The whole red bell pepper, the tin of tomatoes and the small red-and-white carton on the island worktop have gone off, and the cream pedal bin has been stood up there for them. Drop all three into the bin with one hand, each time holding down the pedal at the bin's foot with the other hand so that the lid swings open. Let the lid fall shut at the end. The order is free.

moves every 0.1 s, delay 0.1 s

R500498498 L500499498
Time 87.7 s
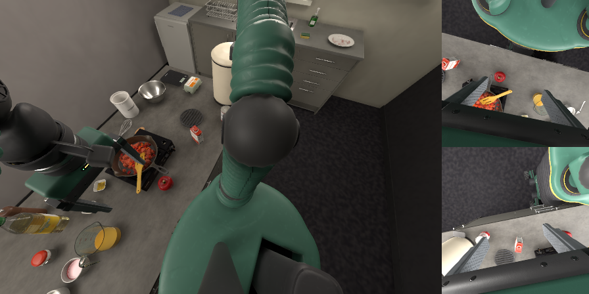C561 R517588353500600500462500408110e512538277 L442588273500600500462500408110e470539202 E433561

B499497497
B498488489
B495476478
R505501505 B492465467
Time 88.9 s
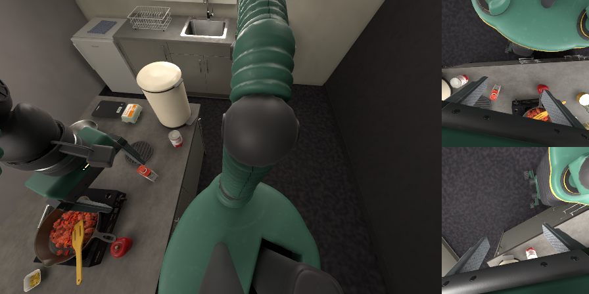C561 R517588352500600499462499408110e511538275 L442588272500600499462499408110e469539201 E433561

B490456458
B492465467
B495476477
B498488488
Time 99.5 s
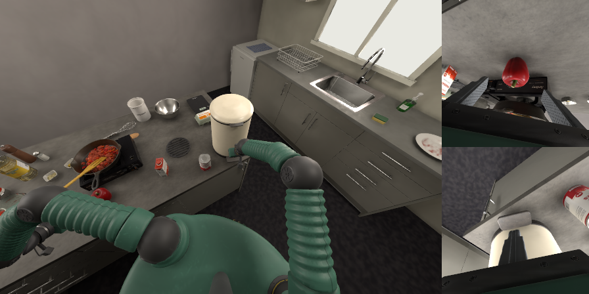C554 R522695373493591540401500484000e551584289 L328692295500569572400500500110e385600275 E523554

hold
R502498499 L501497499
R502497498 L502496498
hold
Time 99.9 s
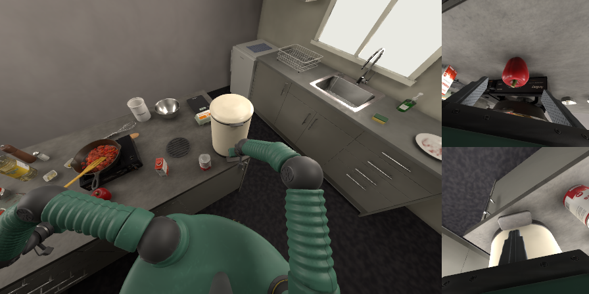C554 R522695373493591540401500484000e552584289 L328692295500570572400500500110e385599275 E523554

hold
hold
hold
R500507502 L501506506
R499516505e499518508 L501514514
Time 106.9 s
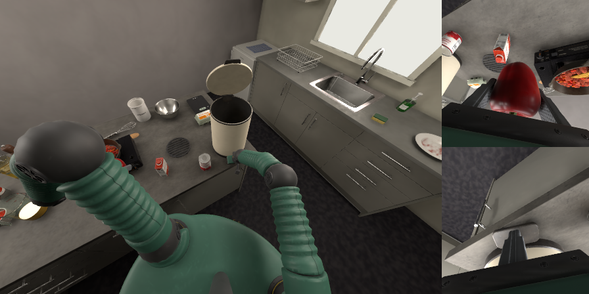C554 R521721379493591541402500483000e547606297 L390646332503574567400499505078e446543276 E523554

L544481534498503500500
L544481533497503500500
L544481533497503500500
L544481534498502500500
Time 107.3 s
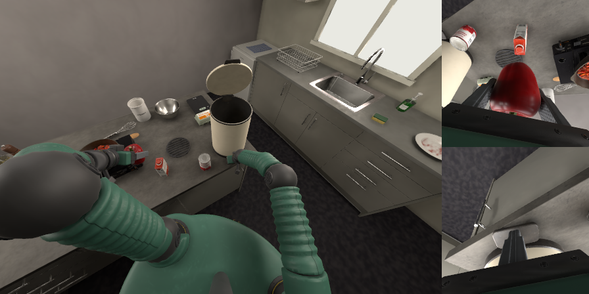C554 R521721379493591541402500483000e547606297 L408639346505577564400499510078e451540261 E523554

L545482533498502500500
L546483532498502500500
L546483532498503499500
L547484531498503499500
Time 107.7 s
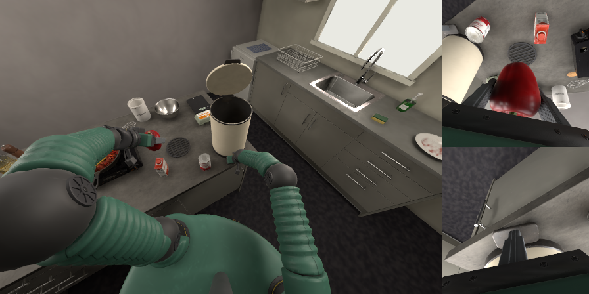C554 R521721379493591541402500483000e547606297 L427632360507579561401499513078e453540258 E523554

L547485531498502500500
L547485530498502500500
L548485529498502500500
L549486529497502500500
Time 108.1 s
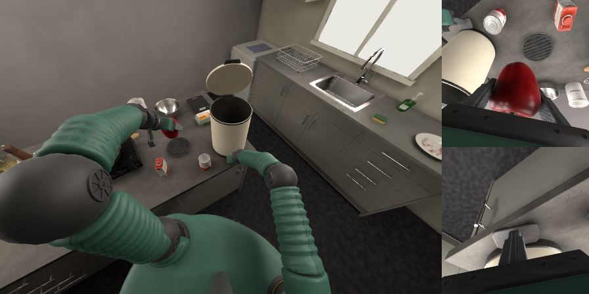C554 R520721378493591541402500483000e547606296 L446627373509581558401499517078e456540264 E523554

L549486529498503500500
L549486528498503499500
L549486527498502499500
L550486527498502500500
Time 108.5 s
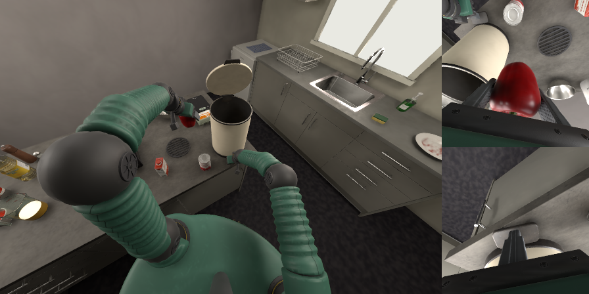C554 R520721378493591541402500483000e547606296 L466621386511584554402500520078e461542274 E523554

L550486527498503500500
L550487526498503500500
L550487526498502500500
L550486526499502500500
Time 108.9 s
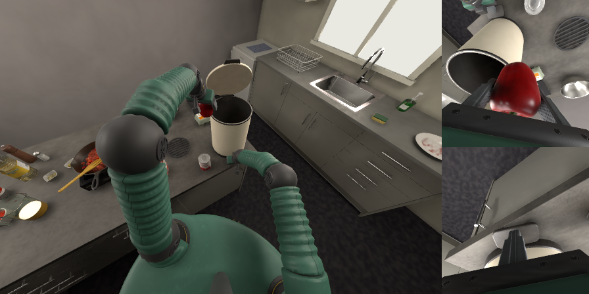C554 R520721378493591541402500483000e546606296 L487616397512586550403500523078e469546286 E523554

L550487526499502500500
L549495526499502500500
L546507527
L539524526e524530529
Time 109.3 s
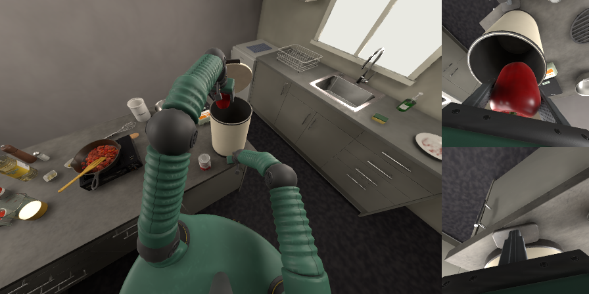C554 R520721378493591541402500483000e546606296 L507615409513587547403500525078e479557301 E523554

L528538522501501499500e520528525
L517548518
L509551514
L504548511
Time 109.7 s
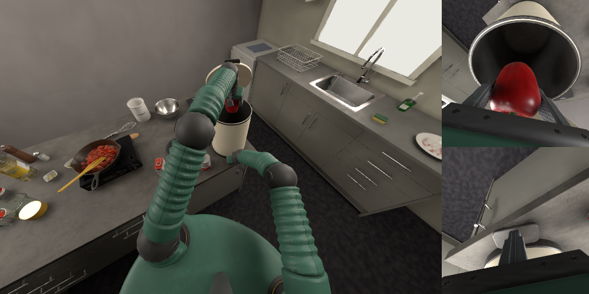C554 R520721378493591541402500483000e546606296 L516634417513587547404501526078e485567309 E523554

L502541508501500500532
L501532506
L501524504
L500513502
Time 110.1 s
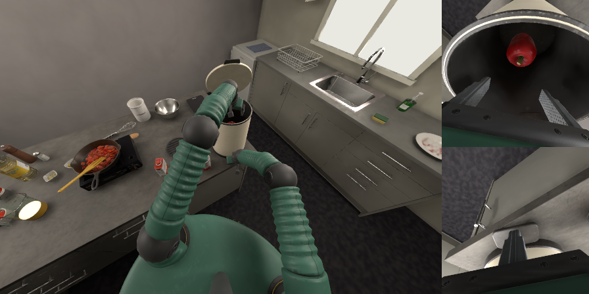C554 R520721378493591541402500483000e546606296 L517649420513587548404500526110e487573313 E523554

hold
hold
hold
hold
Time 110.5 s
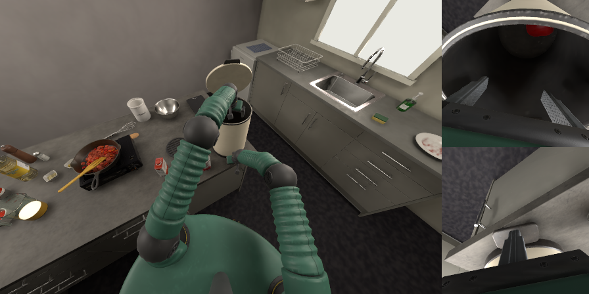C554 R520721378493591541402500483000e546606296 L517650420513587548404501526110e487573314 E523554

hold
hold
L500499499
hold
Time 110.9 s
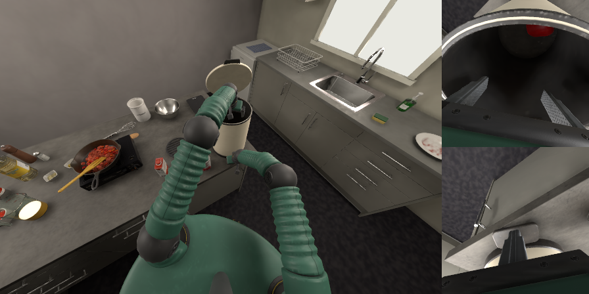C554 R520721378493591541402500483000e546606296 L516650420513587548404500526110e487573314 E523554

hold
hold
L500490497
L499479493
L498464488
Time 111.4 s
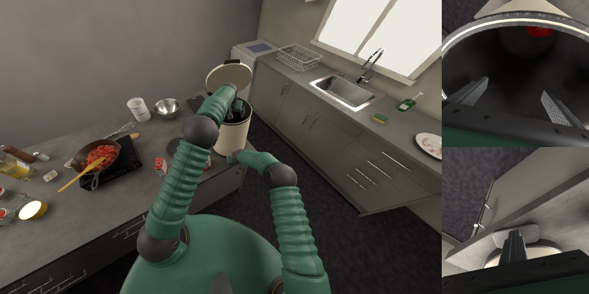C554 R520721378493591541402500483000e546606296 L516648419514587548404500526110e486571312 E523554

L496455483
L492452476499499500500
L488457468497497500500
L484473458494493500500
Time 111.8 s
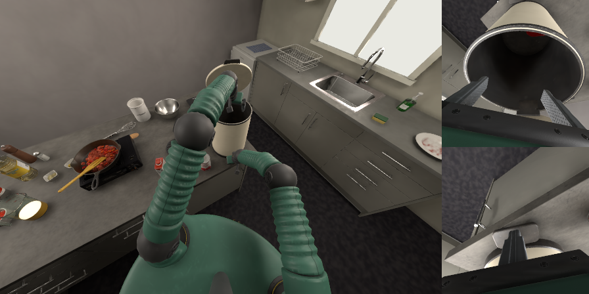C554 R520721378493591541402500483000e546606296 L514630411513587548403501525110e483559302 E523554

L480490451492489500500
L478504449490486499500
L476512449488484499500
L475518451487483499500
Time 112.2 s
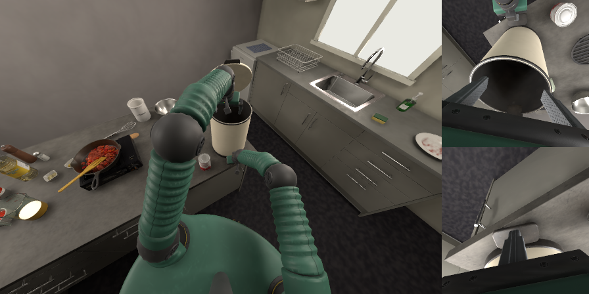C554 R520721379493591541402500483000e546606297 L505626391508591540401505509110e478549289 E523554

L473522454488484500500
L471529461488484500500
L471536468488484499500
L471542480488483499500
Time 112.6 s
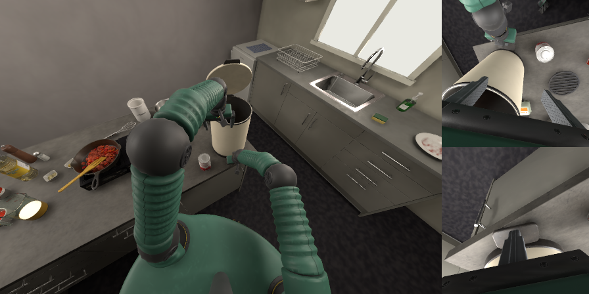C554 R520721379493591541402500483000e546606297 L494637373502597525401506485110e475546284 E523554

L473546489488484499500
L475549495488484499500
L477550497489485499500
L478551498491487499500
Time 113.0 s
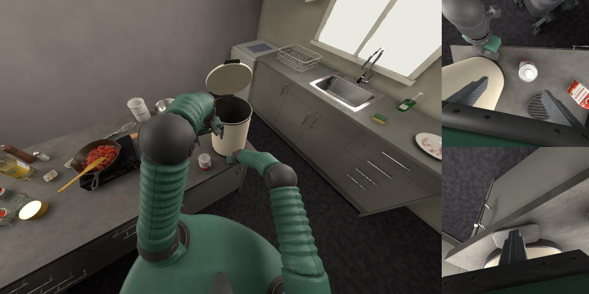C554 R520721378493591541402500483000e546606296 L483657368500600509408503461110e478553295 E523554

L480551499493490500500
L485551500496495500500
L491549500
L496540500
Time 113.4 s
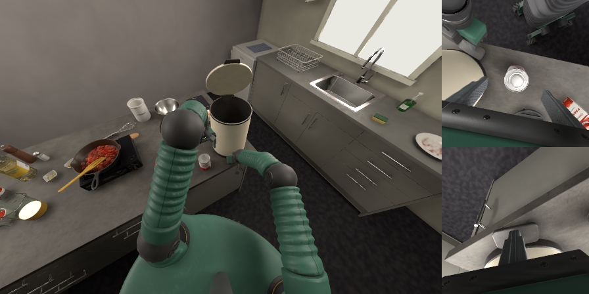C554 R520721378493591541402500483000e546606296 L475679368500600499413499450110e479563308 E523554

L500527499501500500500e505515513
L501513499
hold
hold
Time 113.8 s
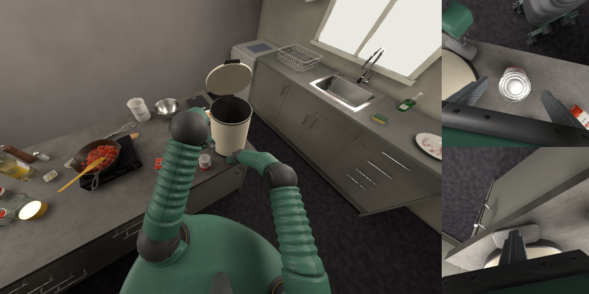C554 R520721378493591541402500483000e546606296 L474690368500600500413500450110e480567312 E523554

hold
L499507503
L498518505
L498530505500499500500
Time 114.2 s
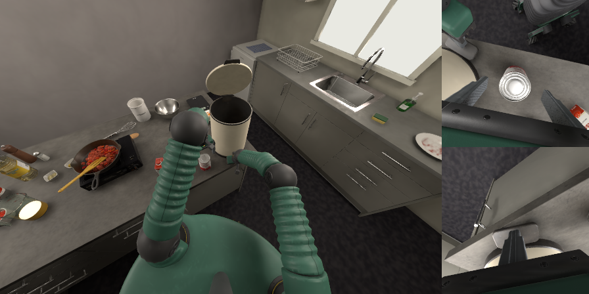C554 R520721378493591541402500483000e546606296 L474692369500600500413500450110e480570314 E523554

L499536503
L500534501
L500528500
L501520499
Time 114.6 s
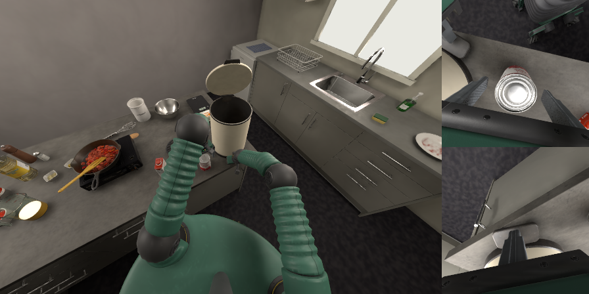C554 R520721378493591541402500483000e546606296 L473706370500600499414500450110e480579321 E523554

L501513499501500500460
L501508500501500500460
L501505499500500500460
L500502500500500500460
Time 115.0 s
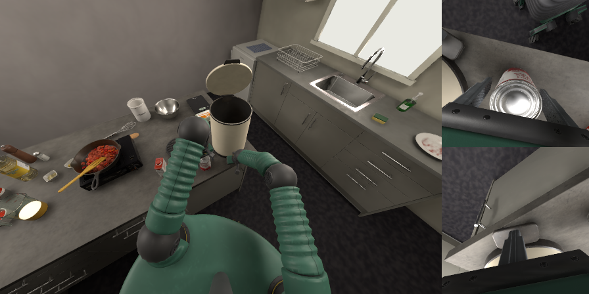C554 R520721378493591541402500483000e546606296 L473712370500600500414500450081e480582322 E523554

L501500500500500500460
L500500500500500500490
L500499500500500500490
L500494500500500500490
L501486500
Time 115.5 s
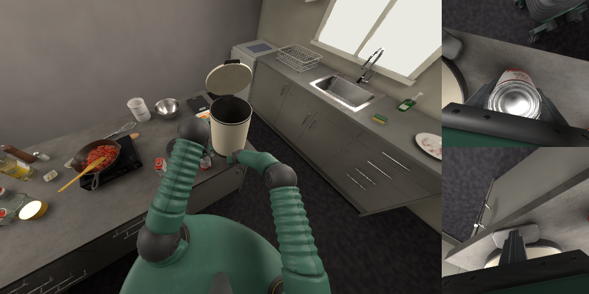C554 R520721378493591541402500483000e546606296 L473712370500600500414500450074e480582322 E523554

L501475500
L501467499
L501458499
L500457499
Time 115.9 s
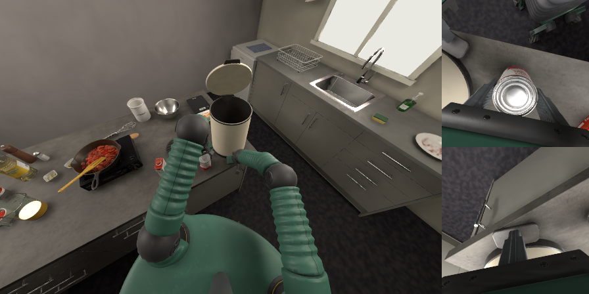C554 R520721378493591541402500483000e546606296 L473702370500600501414500450076e480573317 E523554

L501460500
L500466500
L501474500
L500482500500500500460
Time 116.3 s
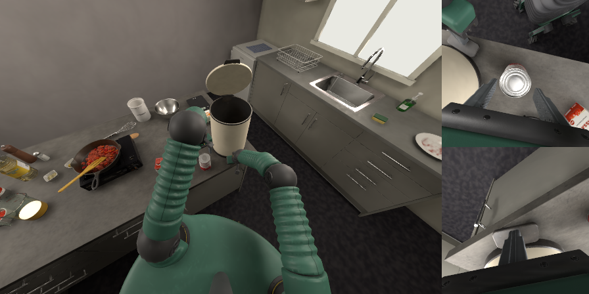C554 R520721378493591541402500483000e546606296 L473686370500600501414500450065e479565311 E523554

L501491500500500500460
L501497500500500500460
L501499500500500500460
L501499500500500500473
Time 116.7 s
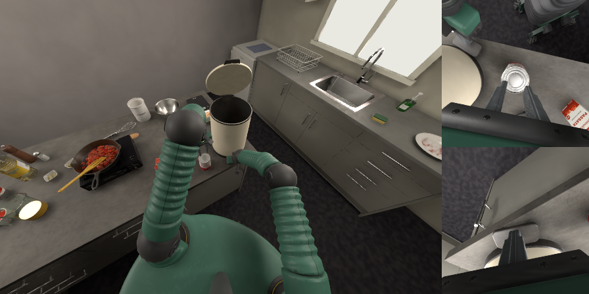C554 R520721378493591541402500483000e546606296 L473683370500600501414501450020e479564309 E523554

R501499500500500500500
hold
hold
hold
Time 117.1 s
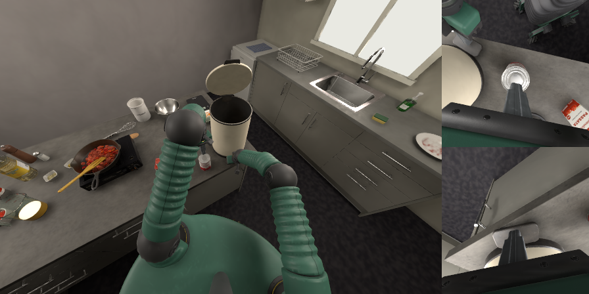C554 R520721378493591541402500483000e546605295 L473683369500600501414501450000e479564309 E523554

hold
R500503499 L500497499500500500540
R500505499 L500496499500500500540
R500506499 L500497499500500500540
L501499500500500500540
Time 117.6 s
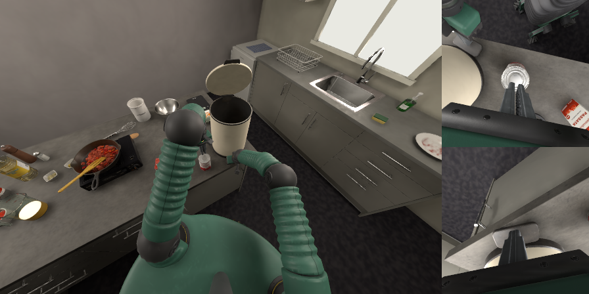C554 R520721379493591542402500483000e546606297 L473682370500600501414501450020e478564309 E523554

L501500501500500500540
L501500501500500500540
L500499501500500500540
L500501500500500500539
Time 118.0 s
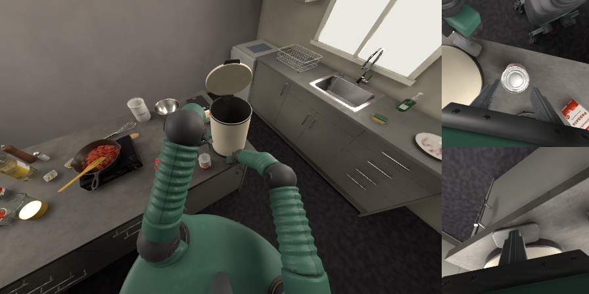C554 R520721379493591542402500483000e546606297 L473682370500600501414501450078e478564310 E523554

L500509500
L501519500
L501529500
L500536500500501501500
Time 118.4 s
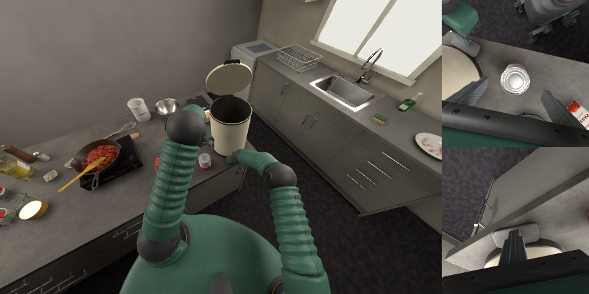C554 R520721379493591542402500483000e546606297 L473687370501600501414501450110e479568313 E523554

L500540500
L501539500500500500500
L501533500
L501525500
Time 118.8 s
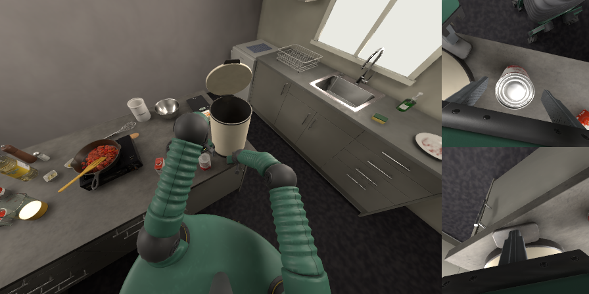C554 R520721379493591541402500483000e546606296 L473704370500600500413500450110e479577320 E523554

L500518500
L500512500500500500460
L500507500500500500460
L501504500500500500460
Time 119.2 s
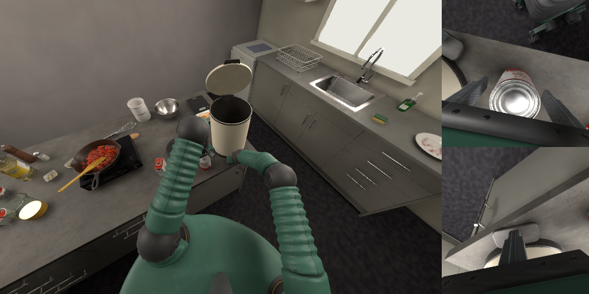C554 R520721379493591541402500483000e546606296 L473712370500600500413500450100e479582323 E523554

L501502500500500500460
L501500500500500500460
L500500500500500500490
L500499500500500500490
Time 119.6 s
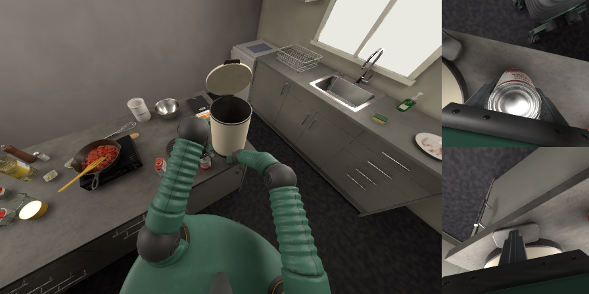C554 R520721379493591542402500483000e546606297 L473712370500600500413500450074e479582323 E523554

L500494500500500500490
L500487501
L501476501
L501467500
L501458500
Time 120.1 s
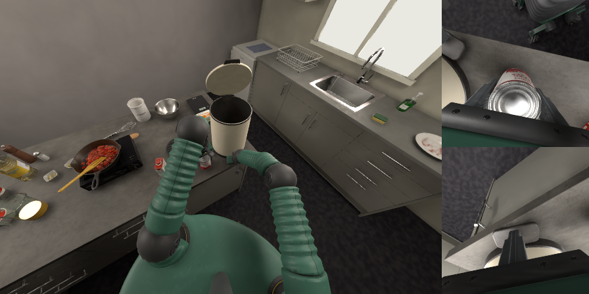C554 R520721379493591541402500483000e546606296 L474706370500600500413500450074e479576319 E523554

L500454500500500500500
L500457501
L501464501
L501473501
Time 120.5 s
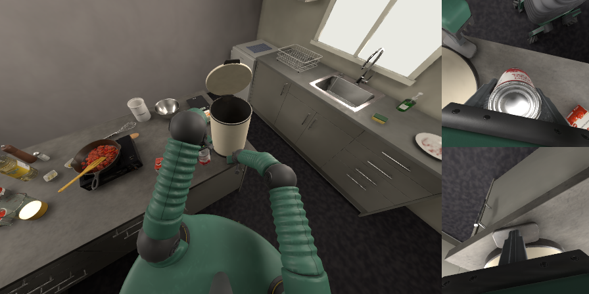C554 R520721379493591542402500483000e546606297 L473689370500600500413500450074e479566312 E523554

L501481501
L500490500
hold
hold
